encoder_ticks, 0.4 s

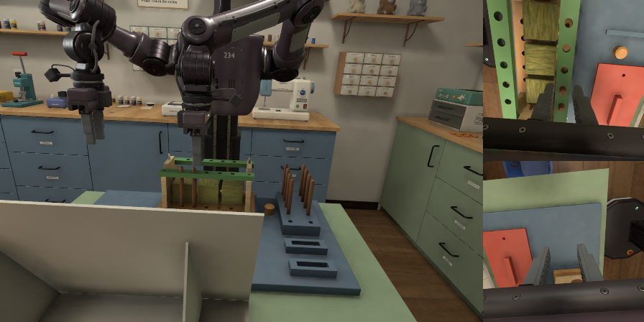R joints 134 51 -129 109 -79 23 51, 460 -277 213, 0 0 -100, -100 0 0, 36. L joints 123 3 -121 89 -61 33 85, 486 -17 180, 0 1 -100, 100 0 0, 26. Torso joints 723. Base. Camera 1146 89 409, -94 0 -33, -2 100 5
3570,2629,585,3287,1147,2314,2628,36,3445,2079,666,3058,1351,2428,3016,26,723,0,0,2048

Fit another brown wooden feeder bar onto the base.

3569,2630,585,3286,1148,2313,2627,36,3500,2231,605,3164,1358,2415,2939,26,723,0,0,2048
